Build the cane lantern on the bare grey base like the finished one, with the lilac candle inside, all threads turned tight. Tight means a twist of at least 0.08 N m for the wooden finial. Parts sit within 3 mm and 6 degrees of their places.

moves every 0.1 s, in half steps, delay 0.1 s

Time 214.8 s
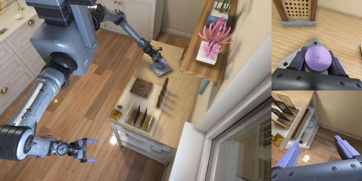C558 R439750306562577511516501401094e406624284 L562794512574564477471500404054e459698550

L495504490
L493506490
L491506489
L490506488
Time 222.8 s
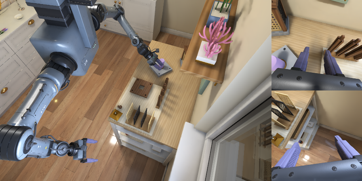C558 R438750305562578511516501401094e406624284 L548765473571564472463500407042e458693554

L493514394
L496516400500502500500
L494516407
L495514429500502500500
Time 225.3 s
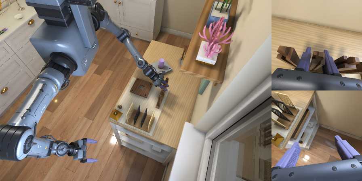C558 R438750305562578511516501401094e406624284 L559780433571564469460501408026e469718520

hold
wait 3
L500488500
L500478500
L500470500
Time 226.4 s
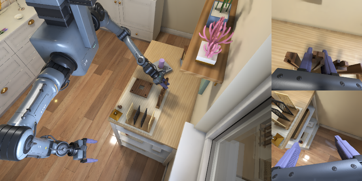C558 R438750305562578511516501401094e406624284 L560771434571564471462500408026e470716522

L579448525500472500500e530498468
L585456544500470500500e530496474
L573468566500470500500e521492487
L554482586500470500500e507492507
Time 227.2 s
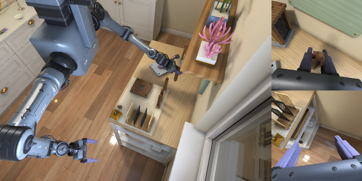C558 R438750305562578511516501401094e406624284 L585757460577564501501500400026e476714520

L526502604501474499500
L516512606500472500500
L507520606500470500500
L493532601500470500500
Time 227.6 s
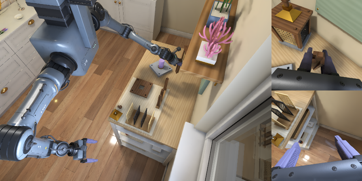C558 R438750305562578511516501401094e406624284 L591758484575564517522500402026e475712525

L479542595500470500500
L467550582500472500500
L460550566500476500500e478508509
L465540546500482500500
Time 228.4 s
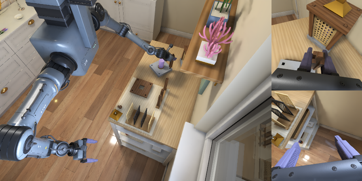C558 R438750305562578511516501401094e406624284 L581774512566564539551500414026e469712530

L501498499500498500500
hold
hold
L500502500
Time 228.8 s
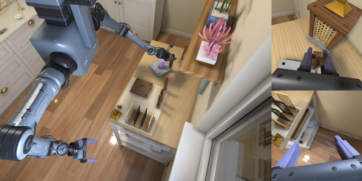C558 R438750305562578511516501401094e406624284 L581774511566564540552500415026e469712529

L500504500
L500508500
L500510500
L500510500501500501500
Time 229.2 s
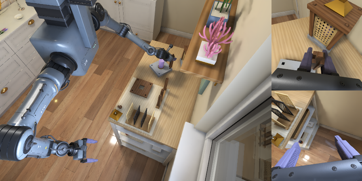C558 R438750305562578511516501401094e406624284 L582775511566564540552500415026e469713529

L500510500
L500510500
L499510501
L500510500
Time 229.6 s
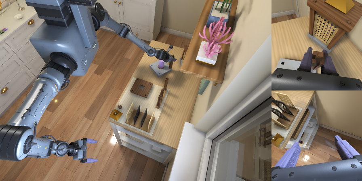C558 R438750305562578511516501401094e406624284 L581777511565564540552501415026e469713528

L500510500
L500510500
L500510500
L500510500
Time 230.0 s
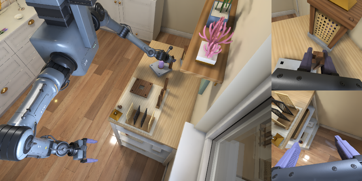C558 R438750305562578511516501401094e406624284 L581780512566564540552500415026e470713527

hold
hold
L500502500500500500516
hold
hold
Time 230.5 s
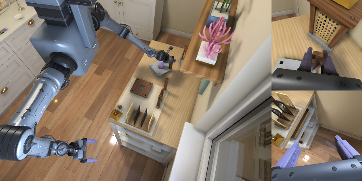C558 R438750305562578511516501401094e406624284 L582780512565564540552500415026e470714527

hold
hold
hold
hold
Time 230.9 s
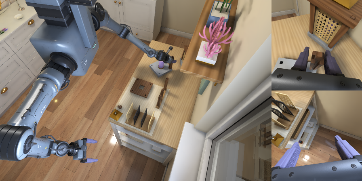C558 R438750305562578511516501401094e406624284 L582781512565564540552500415042e470714526

hold
L490490493
L477478487
L468472481
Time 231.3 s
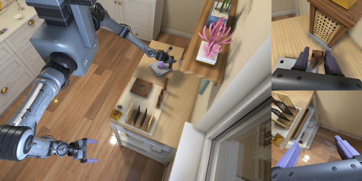C558 R438750305562578511516501401094e406624284 L580779511566564540552500415042e469714527

L463468478
L464464477
L462464476500502500500
L456466462500508500500
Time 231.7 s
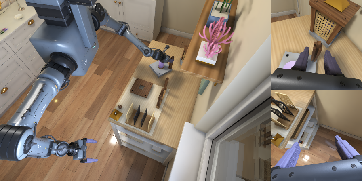C558 R438750305562578511516501401094e406624284 L572772506566564540552500414042e466711533

L449472449500514500500e491484524
L446486432500520500500e498486517
L445500418500524500500e509488508
L446504411500526500500e516492501
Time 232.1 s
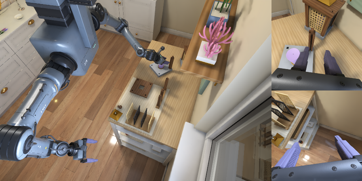C558 R438750305562578511516501401094e406624284 L561767493570564531541500409042e464708538

L446506411500528500500e518494495
L446506411500528500500e519500488
L446504411500526500500e518506481
L446506411500526500500
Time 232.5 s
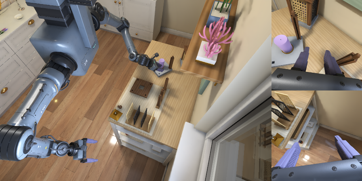C558 R438750305562578511516501401094e406624284 L548768474575564516521500402042e468707537

L448506410500528500500
L452506408500528500500
L459504404500528500500
L469504399500530500500
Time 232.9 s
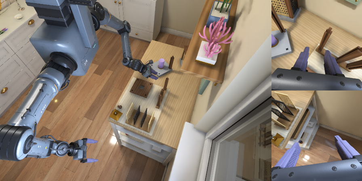C558 R438750305562578511516501401094e406624284 L537769454577564501500500400042e471710531

L476504397500530500500
L486502396500528500500
L495502394500528500500
L506500401500526500500
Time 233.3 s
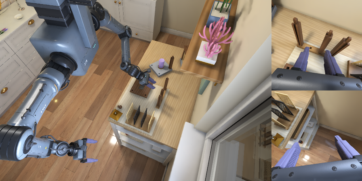C558 R438750305562578511516501401094e406624284 L532770431575564484479501402042e474714522

L509500412499524501500
L509500435499518501500
L507500457500512500500
L505500480500506500500
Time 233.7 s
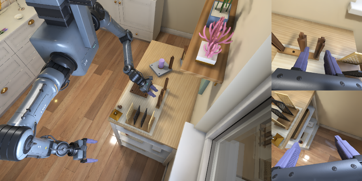C558 R438750305562578511516501401094e406624284 L534770414572564472464501407042e476717513

L503500494
hold
hold
L520512494500502500500
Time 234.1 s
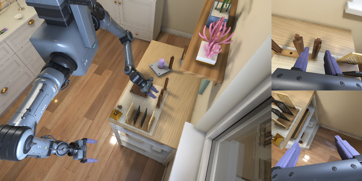C558 R438750305562578511516501401094e406624284 L534770412571564471462501407042e476717512

L536526488499504501500
L543534483
L541536483
L536530485
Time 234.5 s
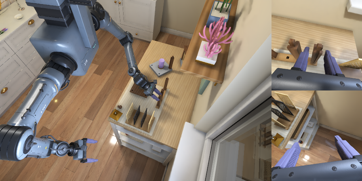C558 R438750305562578511516501401094e406624284 L542776409570564470461500408042e476718509

L529524489
L515514495
L504506498
hold
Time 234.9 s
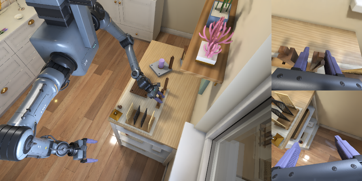C558 R438750305562578511516501401094e406624284 L547780407570564470461500408042e477719504

L499500499500500500460
L500498500500500500460
L500498500500500500460
L500500500
hold
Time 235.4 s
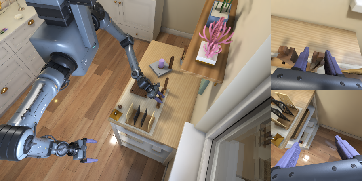C558 R438750305562578511516501401094e406624284 L547780407570564470461500408042e478719504

L500500500500500500472
hold
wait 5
L500490500
L500478500
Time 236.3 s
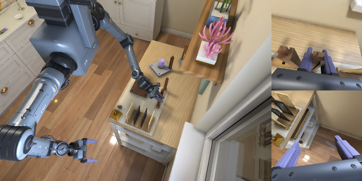C558 R438750305562578511516501401094e406624284 L547780407570564470461500408026e478719504

L500470500
L499464501
L493448510500496500500e499496518
L485430522500492500500
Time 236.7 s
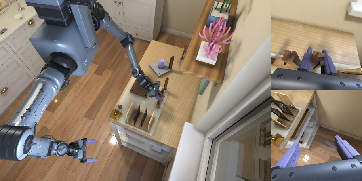C558 R438750305562578511516501401094e406624284 L547774407570564470461500408026e478718506

L470422538500486500500
L461420554500482497500
L454422561501480499500
L457426566500480500500
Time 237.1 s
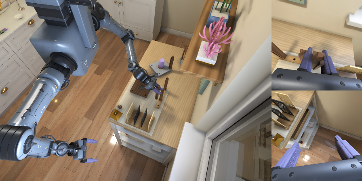C558 R438750305562578511516501401094e406624284 L541757415573564476469500405026e480714514

L470442582500480500500
L486460599501478501500
L502480612501480501500
L513494614500480500500e474470572
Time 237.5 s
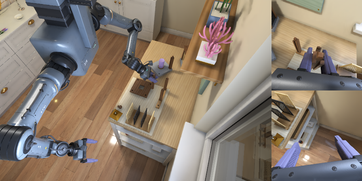C558 R438750305562577511516501401094e406624284 L534744432576564487483500401026e495696521

L513502614500480500500e440496581
L518500613500482500500e416500589
L519500614501482499500e399498592
L516500614501484499500e395488585
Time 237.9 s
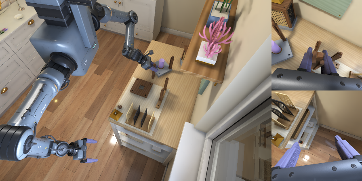C558 R438750305562578511516501401094e406624284 L537744457576565498498499400026e483693539

L516500611500484500500e402474575
L518498613500482500500e417458565
L516498614500482500500e435446554
L515498613500484500500e455438545
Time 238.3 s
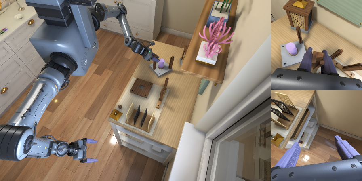C558 R438750305562578511516501401094e406624284 L541744482576564508511500401026e462687556

L516498611500484500500
L516500611500482500500
L517502610500482500500
L520510607500480500500
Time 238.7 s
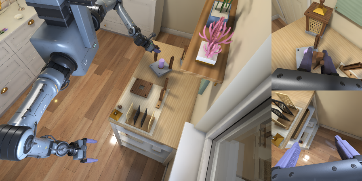C558 R438750305562578511516501401094e406624284 L544744506575564518523500403026e456672565

L533534594500480500500
L542558575500480500500
L548576557500482500500
L554582542500482500500
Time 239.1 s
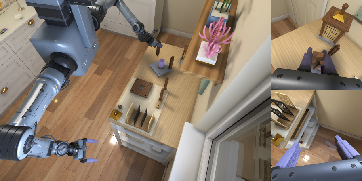C558 R438750305562578511516501401094e406624284 L551751527571564528537500407026e455669565

L551584534500484500500
L548578528500486500500
L537560522500488500500
L526540513501492499500
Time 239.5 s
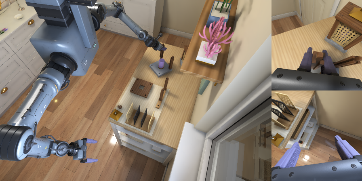C558 R438750305562578511516501401094e406624284 L562769536567565537548500412026e457689557

L513520504
L503506500
hold
L500500500
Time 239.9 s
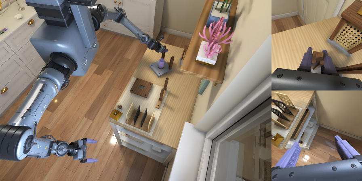C558 R438750305562578511516501401094e406624284 L566774538566564539551500414026e459694553

hold
L500504500499498501500
L499508501
L499510501
L499510499
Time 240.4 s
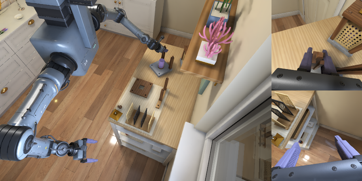C558 R438750305562578511516501401094e406624284 L565775538565565540552500415026e459695552

L499510499
L500510500
L500510500
L500508500
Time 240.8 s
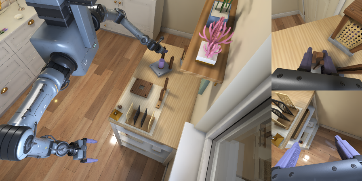C558 R438750305562578511516501401094e406624284 L565777538565565540552500415026e459696551

L500508500
L500510500
L500510500
L500510500
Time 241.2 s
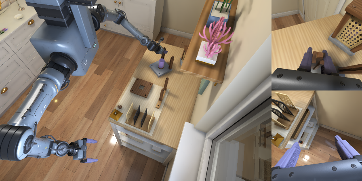C558 R438750305562578511516501401094e406624284 L565780538565565540552500415026e460697551

hold
hold
L499502499500500500516
hold
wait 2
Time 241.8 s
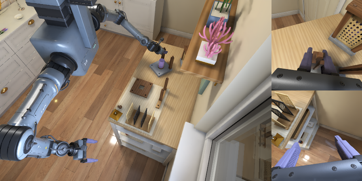C558 R438750305562578511516501401094e406624284 L565780538565565540552500415026e460698550

hold
hold
hold
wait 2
L490490493
